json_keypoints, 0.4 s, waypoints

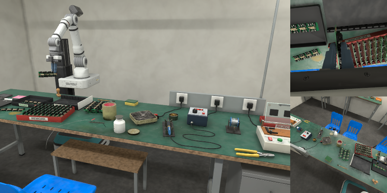R 109 -465 270, -1 -16 -99, 100 -4 0, 8. Base. Camera 1226 -1849 569, -25 92 -30, 97 26 0
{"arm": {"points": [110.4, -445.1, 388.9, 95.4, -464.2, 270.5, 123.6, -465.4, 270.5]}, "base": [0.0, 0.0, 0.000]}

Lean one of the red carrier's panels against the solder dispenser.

{"arm": {"points": [110.8, -445.1, 389.0, 99.8, -464.5, 270.7, 119.8, -465.3, 270.6]}, "base": [15.8, 0.0, 0.000]}
